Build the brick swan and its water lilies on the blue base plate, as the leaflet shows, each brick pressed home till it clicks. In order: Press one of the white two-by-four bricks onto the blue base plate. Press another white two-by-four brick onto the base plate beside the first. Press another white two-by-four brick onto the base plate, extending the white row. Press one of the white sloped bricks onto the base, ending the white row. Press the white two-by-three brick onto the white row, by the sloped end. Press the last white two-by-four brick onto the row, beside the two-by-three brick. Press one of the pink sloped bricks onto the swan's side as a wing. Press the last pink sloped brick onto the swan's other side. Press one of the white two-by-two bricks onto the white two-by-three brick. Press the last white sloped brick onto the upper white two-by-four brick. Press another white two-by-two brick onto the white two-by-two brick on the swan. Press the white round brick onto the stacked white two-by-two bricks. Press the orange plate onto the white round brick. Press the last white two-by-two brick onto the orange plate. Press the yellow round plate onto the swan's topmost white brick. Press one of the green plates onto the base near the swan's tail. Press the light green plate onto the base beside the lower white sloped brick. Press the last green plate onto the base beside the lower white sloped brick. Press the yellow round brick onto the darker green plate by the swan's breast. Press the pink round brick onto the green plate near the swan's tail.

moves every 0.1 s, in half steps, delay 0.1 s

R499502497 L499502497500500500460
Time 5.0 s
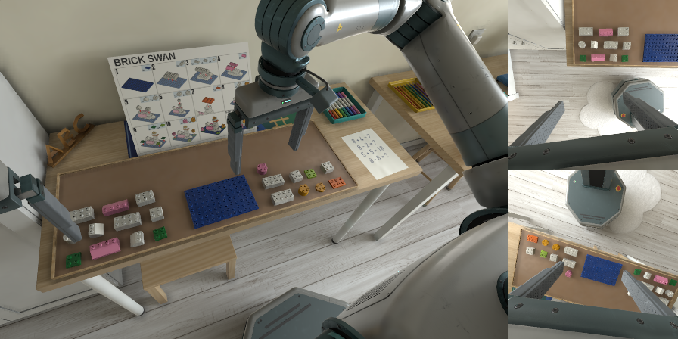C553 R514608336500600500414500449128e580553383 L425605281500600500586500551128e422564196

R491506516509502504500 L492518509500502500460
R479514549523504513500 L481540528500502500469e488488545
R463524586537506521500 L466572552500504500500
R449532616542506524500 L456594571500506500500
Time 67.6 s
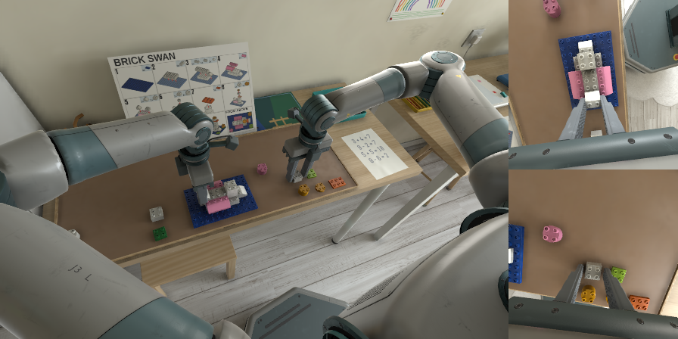C553 R548675374500600500591500542031e625594400 L476664345500600501538501407031e424573278

L499504494
hold
hold
hold
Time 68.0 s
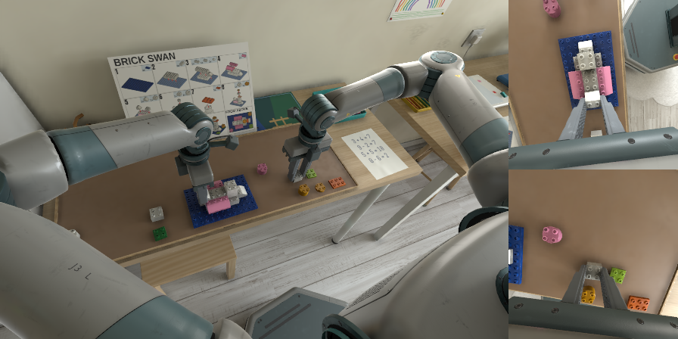C553 R548675374500600500591500542030e625594400 L476664345500600501538501407030e424573278

hold
hold
hold
hold
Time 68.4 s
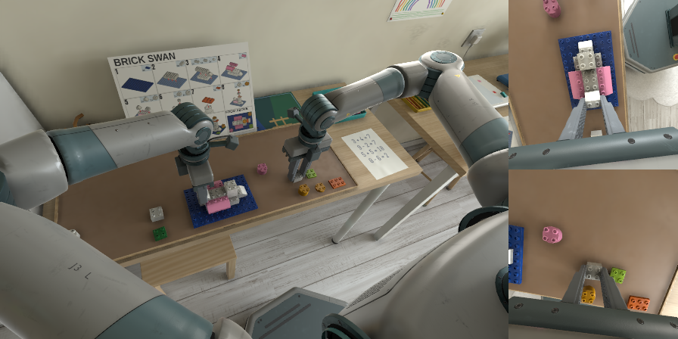C553 R548675374500600500591500542030e625594400 L476664345500600501538501407030e424573278

R498500496
hold
hold
hold
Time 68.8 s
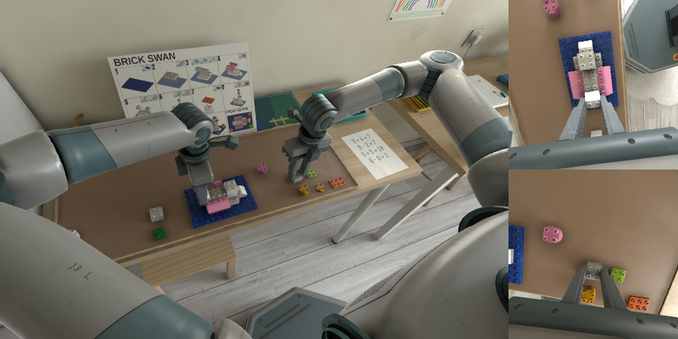C553 R548675374500600500591500542030e625594400 L476664345500600501538501407030e424573277

R496468495 L499504497500500500510
R488436492 L499502497
R464406482e478446500
R438402470500502500500e445438496 L495498494500498500500
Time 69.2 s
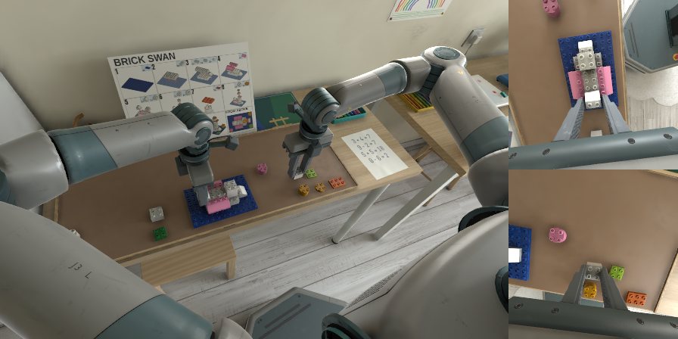C553 R546669373500600500591500542030e625591400 L476664345500600500538500407040e424573278

R406422457 L475488487500486500500
R384452449 L447478478500472500500
R370480445498502499500 L413476467500452500500e481488453
R364494443500504500500 L389486457500440500500e475494437
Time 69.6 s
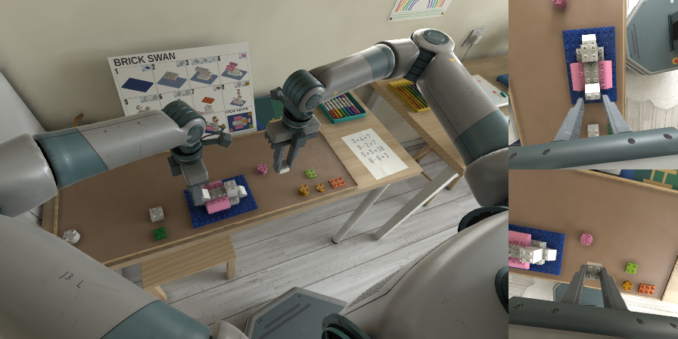C553 R530656367500600500591500541030e609581398 L471661343500600500547500412040e423572274

R366502441 L373494452500430500500e473500426
R367502443502504501500 L369500451500428500500e477506428
R381502450 L369502451500428500500e480512433
R402502459501502503500 L369502451500428500500e485512441
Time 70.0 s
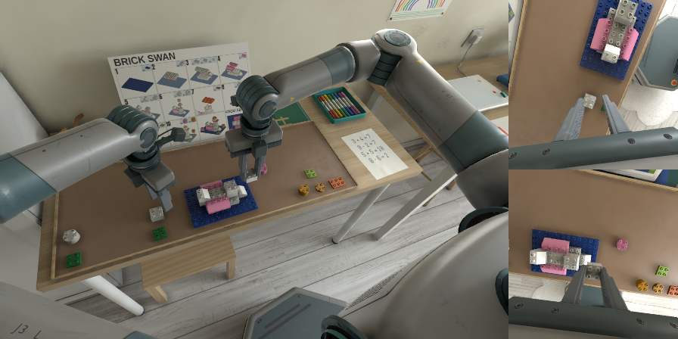C553 R507655357501600500592499539030e584581392 L449660335500600500579500439040e417572257

R439504475 L369502451499428502500e489510446
R472502488 L369502451499428502505e493504454
L370502452499428502500
L369502451500428500500
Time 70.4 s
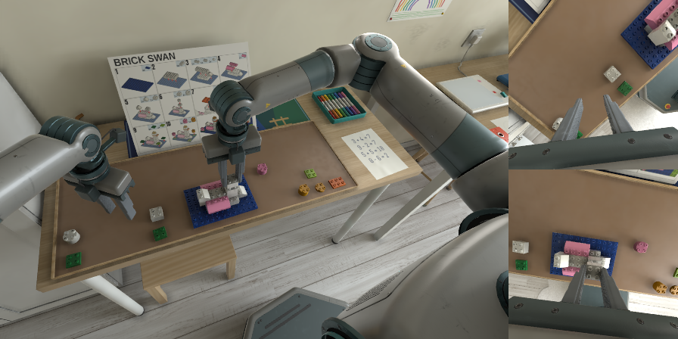C553 R497655352500600500592500538030e572581386 L426660326500600500598500479045e414574242

R498502499 L369508451500428500500
L374518450499432502500
L399536460499444502500e498514499
L426548471501460503500e498516518
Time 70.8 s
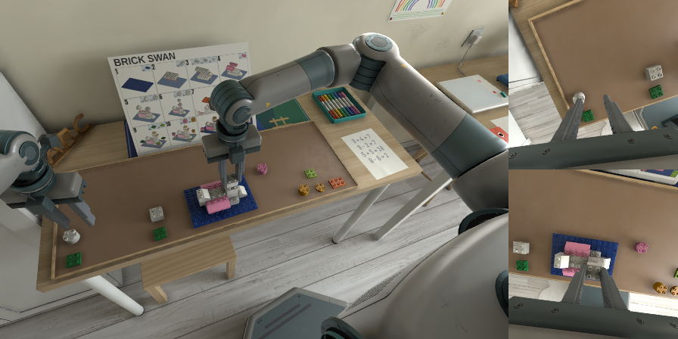C553 R496655353500600500592500538030e572581386 L404662318501600500598499521045e413578233

L458540483501478503500e500506522
Le500502524
hold
L501502498
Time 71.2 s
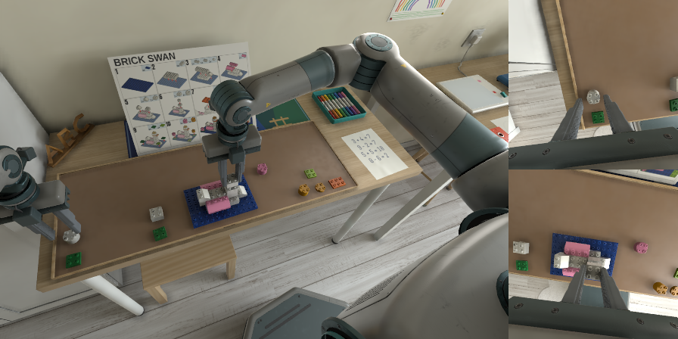C553 R496656353500600500592500538030e572581387 L396667316500600500594500535045e413580232

hold
hold
hold
R499512497 L499526497
R499520497 L499546497
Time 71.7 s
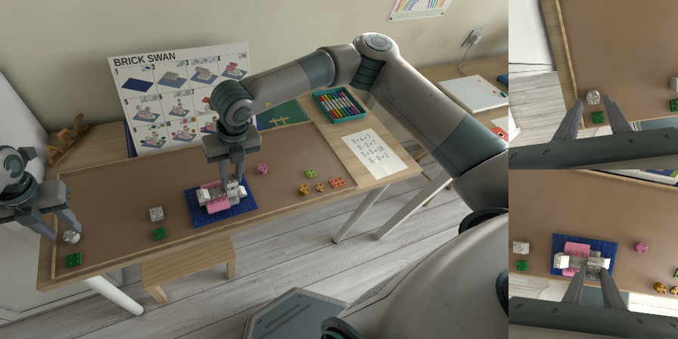C553 R496655353500600500592500538030e572581387 L397667316500600500594500535045e413580232

R499522497 L499552497
R499518497 L498538499
R501520496
R501526496 L499508497
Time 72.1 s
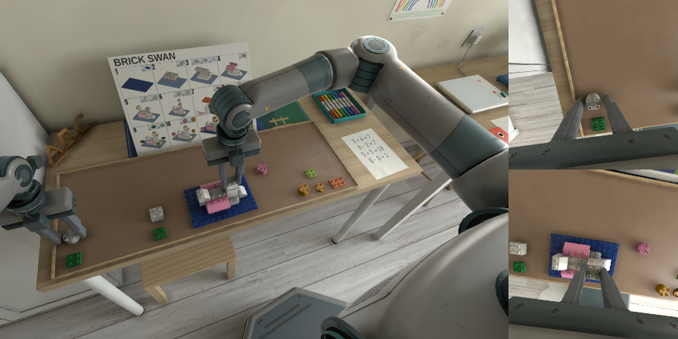C553 R496658353500600500592500538030e572583387 L397675316500600500594500534045e412583233

R501528496
L499504497500500500474
R499512497
R499504497
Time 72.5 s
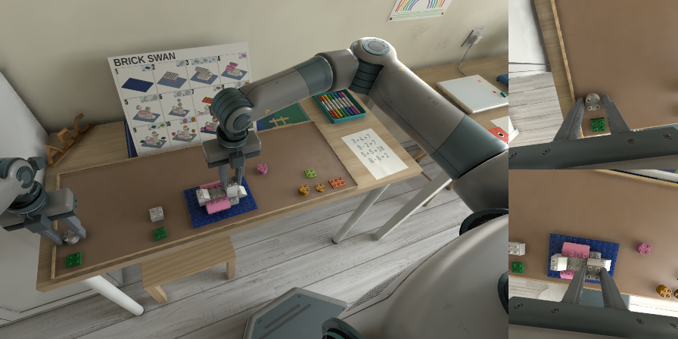C553 R496660353500600501592500538030e572584387 L397675316500600500594500534031e412583233

R499502497
hold
hold
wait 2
R499500497500502500510 L501470498
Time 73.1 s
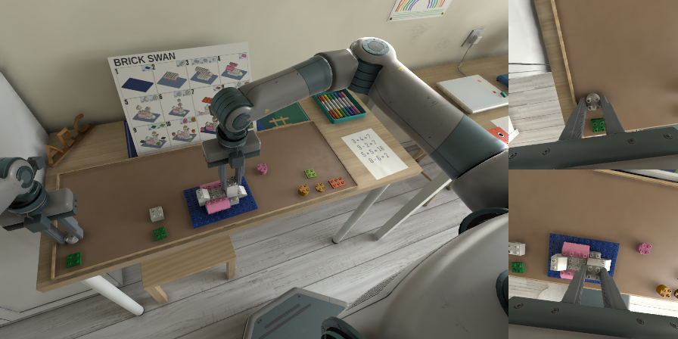C553 R496659353500600500592500538030e572584387 L397675316500600500594500534030e412583233

L507434500
L524396507e505454513
R502494497 L545384512e507448522
R504468498 L578400524e508448537
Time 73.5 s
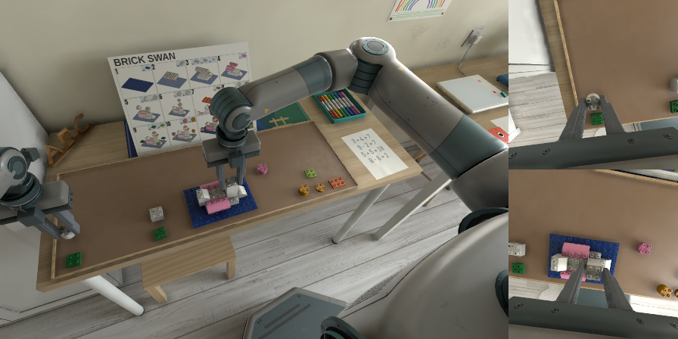C553 R496659353500600500593500537040e572584387 L398666316499600500594500534030e413580231

R514440500 L606430537e510452553
R552430509 L627464544
R595442517500498500500 L637486548499498497500
R630466526 L641498549
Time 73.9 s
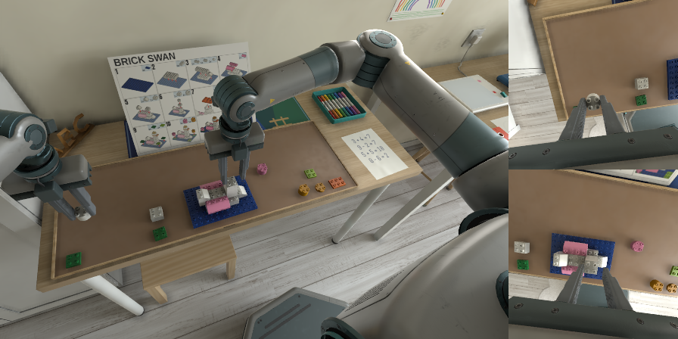C553 R499651353500600500593500537040e575579388 L414651322499600500594501535030e414572235

R642486527 L641502549e518474600
R647498526 L641502549e524470609
R647502526499500497521 L641502546
R649502527 L641502546
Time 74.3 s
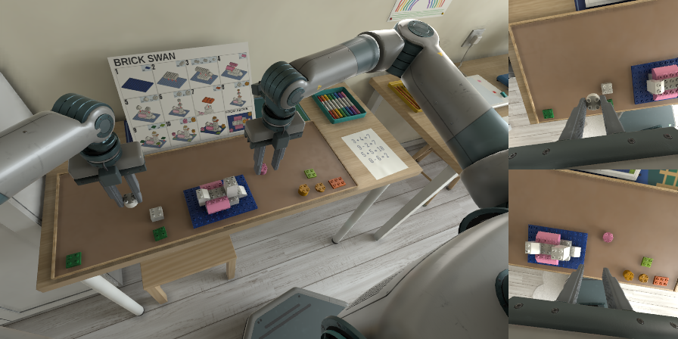C553 R523647359499600500593501538040e597576395 L439651332499600500594501535030e416568248

R649502527 L641502546501498498500
R650502526499498497500e673510503 L640502548e552478633
R650502526 L641502549e562476635
R647510526 L640502548
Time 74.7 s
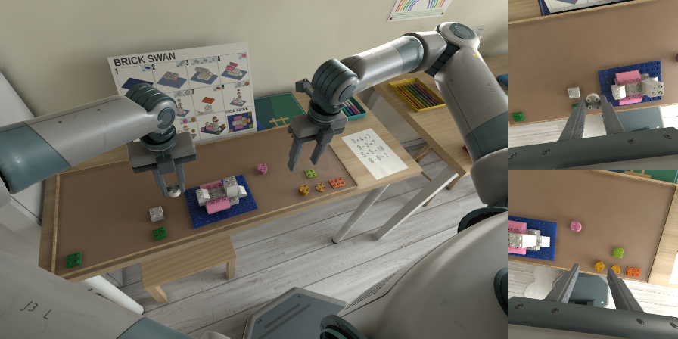C553 R549647364499600500592501538061e624577399 L464651341500600500593500536030e421564266

R641526524 L638502546
R620560520 L623502541
R595592514 L601500533
R559606506e576566477 L562502519501498498500e551498571
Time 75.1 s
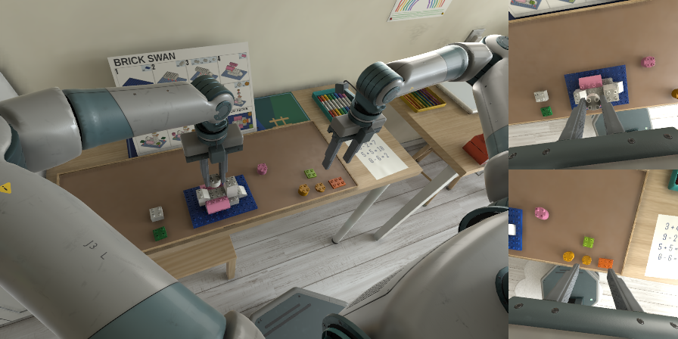C553 R574651369499600500592501539061e653581395 L488651350499600500593501536030e432560286

R530600502e545558487
R509566497e525536493
hold
L498500496
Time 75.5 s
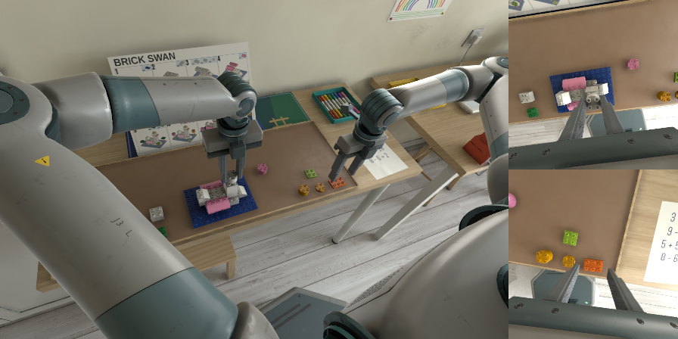C553 R582668371500600500592500539061e661591393 L497651352500600500593500537030e437559292

hold
hold
hold
hold
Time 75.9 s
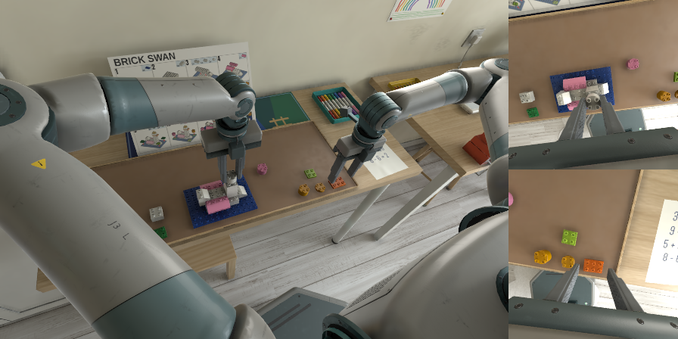C553 R582669371500600500592500539061e661591392 L496651352500600500593500537030e437559292

hold
L499500497
hold
hold
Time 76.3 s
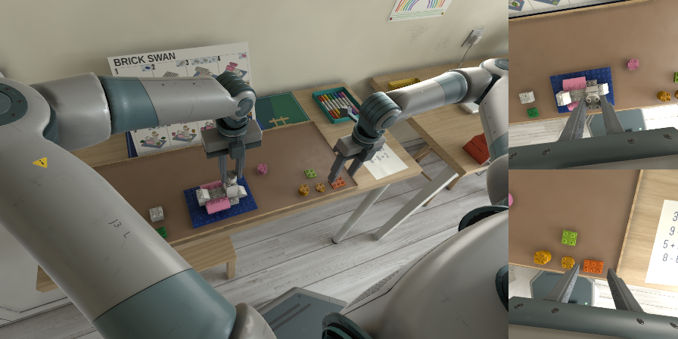C553 R582669371500600500592500539061e661591392 L496651353500600500593500537030e437559292

hold
R499524497 L498512499500496500500
R499546497 L497520498500490500500
R499552497 L497524498
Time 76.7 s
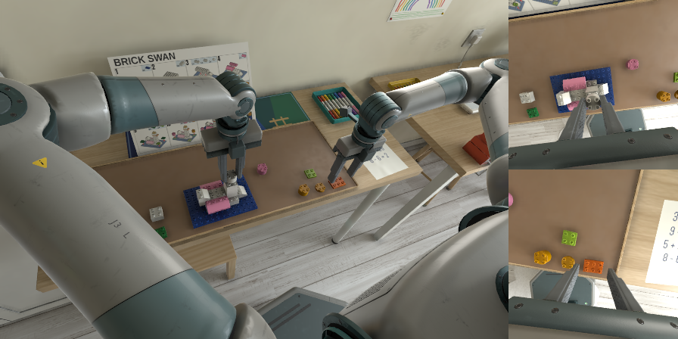C553 R582669371500600500592500539061e661592392 L496651353500600500593500538030e437559292

R499538497 L499520497
R498520496 L501522496
L501526496
L501526496
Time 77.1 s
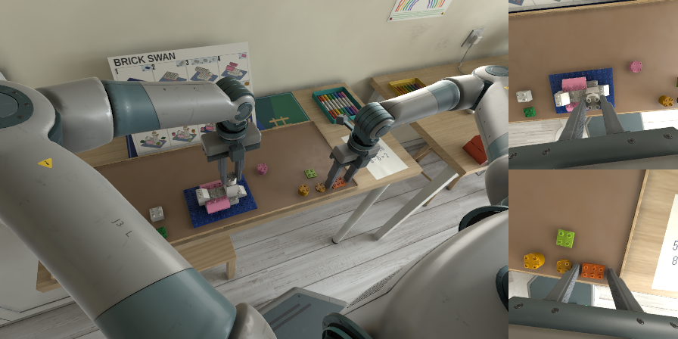C553 R582677371500600500592500539061e661596393 L496654353500600500591500541030e437561293

R499502497500500500474
L501514496
L501506496
L501504496
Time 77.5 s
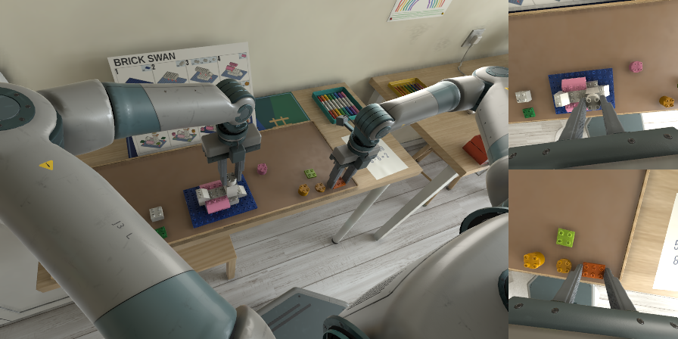C553 R582677371500600500592500539047e661596392 L496655353500600501591500541030e437562293

hold
hold
R496470495 L499504494500500500511
R493434495 L499502494
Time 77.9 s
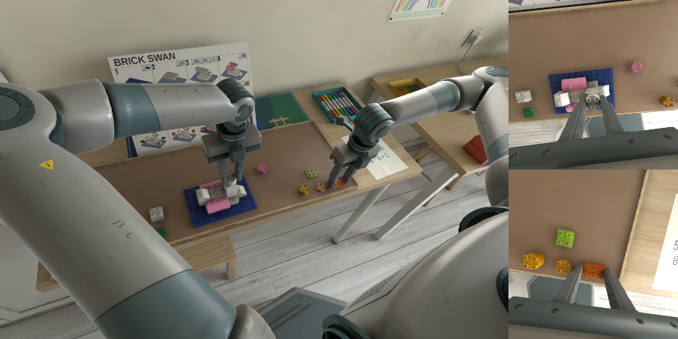C553 R582677371500600500592500539047e661596392 L496655353500600500591500541030e437562293

R483394493e498442499
R469378488e484428506 L498494496
R442380482 L496468495
R414396477 L488442492e513468502
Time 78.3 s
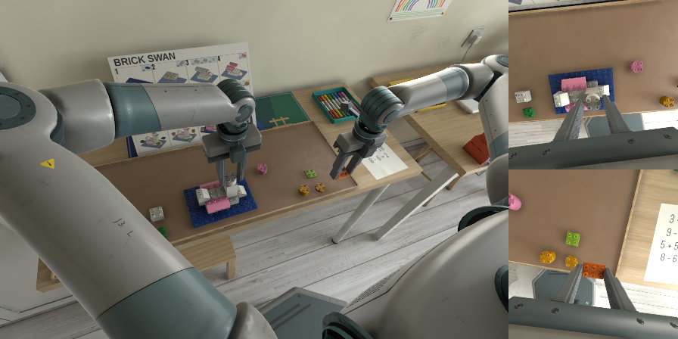C553 R580662371499600500592500539047e659588393 L496655353500600500591500541041e437562293

R387434473 L453432480500502500500e492468473
R368466470 L413444467500504500500e471482446
R357490467 L381466457e453502427
R354498465 L369486451500504500500e451514420
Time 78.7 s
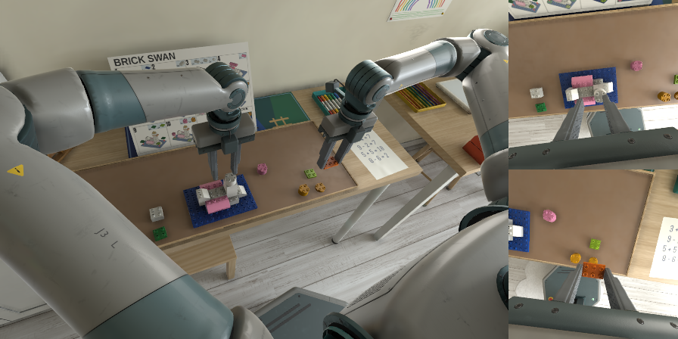C553 R562648367501600500592499539047e638577398 L490644350500600500592500540041e433556285

R356502466 L365496449500504500500e456522423
R357502467 L365504449500504500504e461526427
R358504470 L370522452499504502500e468534441
R358502470501502503500 L380548456499504502500e473542455
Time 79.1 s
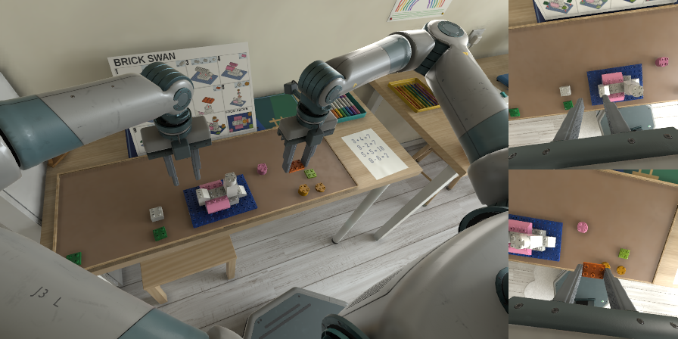C553 R537647361501600500592499539047e610576398 L466642342501600501593499538046e423559266

R357504472 L405584466e478552475
R360504471 L430610474e486558500
R374504474 L460614484e494554523
R395502479 L480600491
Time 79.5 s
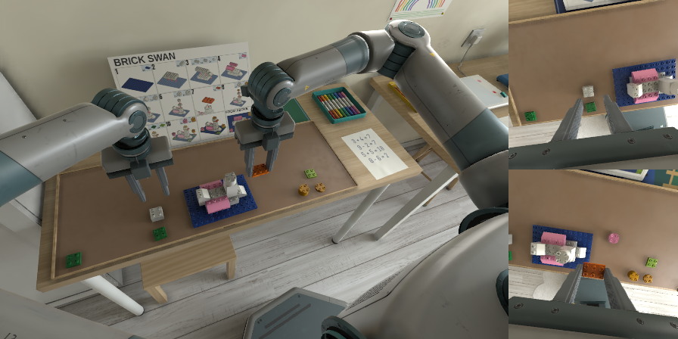C553 R512647356501600499592499538047e586576392 L448654336501600500593499536045e417568255

R436502487 L493564495502502501500
R470502494
hold
hold
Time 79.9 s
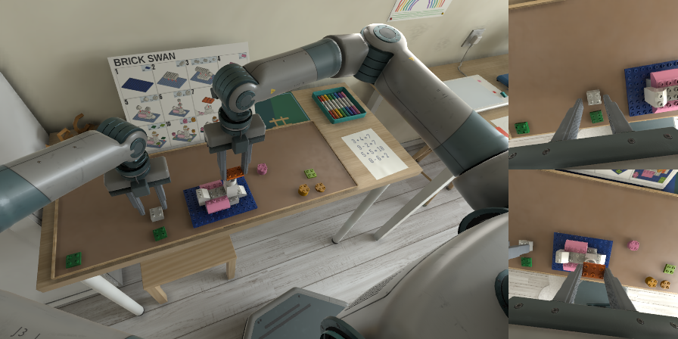C553 R498647353500600500592500538047e574577387 L446667335500600500593500536045e416575256

L499502497
hold
hold
R499510497 L501524496
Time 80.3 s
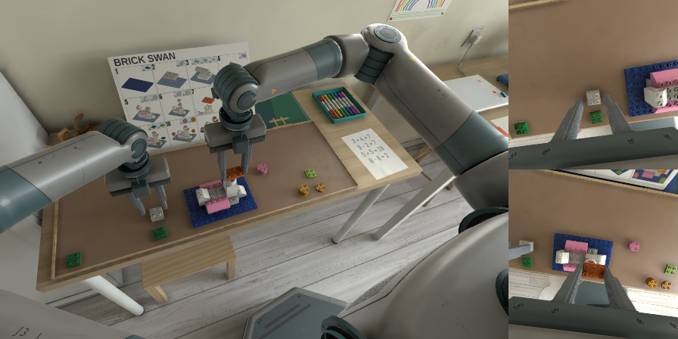C553 R498647353500600500592500538047e574577387 L446667335500600500594500535045e416575256

R499520497 L502546497
R498522499 L501552498
R498520499 L500538500500500500500
R499520497 L498518499
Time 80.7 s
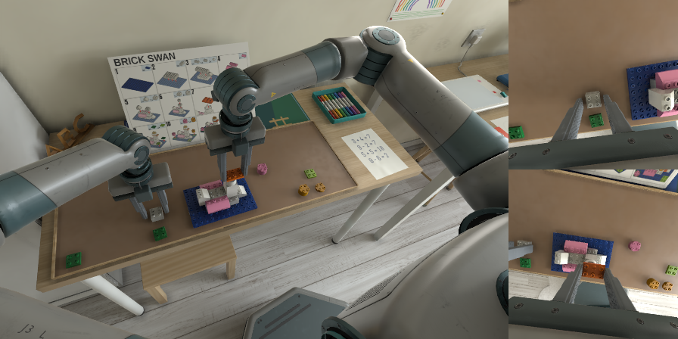C553 R498650353500600500592500538047e574578387 L446673335500600500593500536045e416578257

R501526496
R501526496 L499504497
L499504497500500500475
R499512497
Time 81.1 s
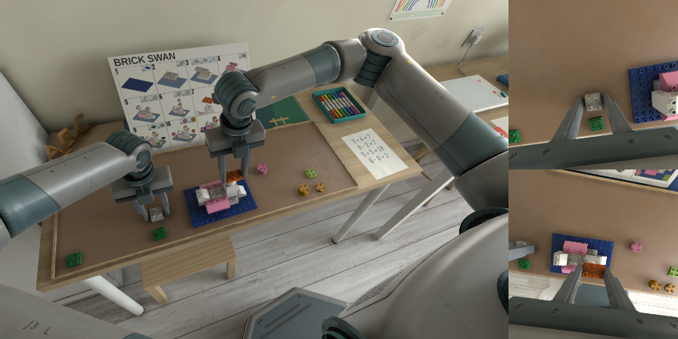C553 R498651353499600500593501538047e574579387 L446675335500600500593500535045e416579258

R501504496
hold
hold
hold
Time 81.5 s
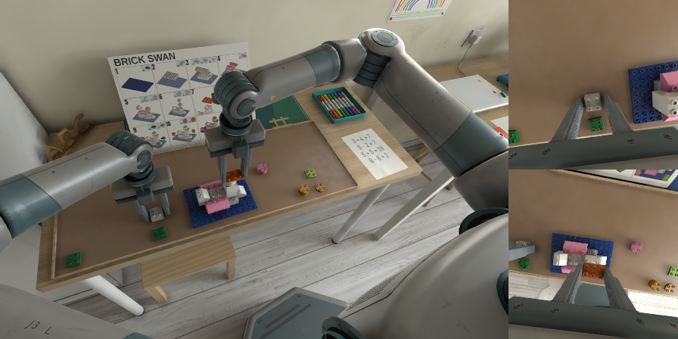C553 R498651354500600500592500538047e574579387 L446676335500600500593500536045e416579258

L499500497
hold
R499504497
hold
